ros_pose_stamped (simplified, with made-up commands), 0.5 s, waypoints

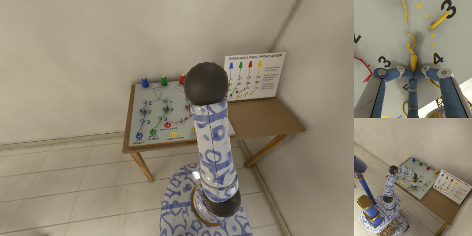R 473 -70 789, 6 -5 -100, -95 -30 -4, 0, tips 0 -8 132, 7 4 133, -7 4 132. Base. Head -6 51. Camera 15 142 1426, 62 -7 -78, -11 -99 0
pose: {position: {x: 0.4727, y: -0.0698, z: 0.7886}, orientation: {x: 0.805, y: -0.592, z: 0.037, w: 0.002}}
gripper: {position: 0.0000}
thumb: {thumb_x: 0.0000, thumb_y: -0.0077, thumb_z: 0.1325}
index: {index_x: 0.0069, index_y: 0.0044, index_z: 0.1326}
middle: {middle_x: -0.0067, middle_y: 0.0038, middle_z: 0.1321}
base: {forward: 0.0000, left: 0.0000, turn_left: 0.000}
head: {pan: -0.113, tilt: 0.897}

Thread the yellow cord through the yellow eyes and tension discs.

pose: {position: {x: 0.4726, y: -0.0696, z: 0.7946}, orientation: {x: 0.805, y: -0.592, z: 0.037, w: 0.002}}
thumb: {thumb_x: 0.0000, thumb_y: -0.0057, thumb_z: 0.1313}
index: {index_x: 0.0032, index_y: 0.0022, index_z: 0.1299}
middle: {middle_x: -0.0041, middle_y: 0.0023, middle_z: 0.1302}
base: {forward: -0.0001, left: 0.0001, turn_left: 0.000}
head: {pan: -0.111, tilt: 0.897}
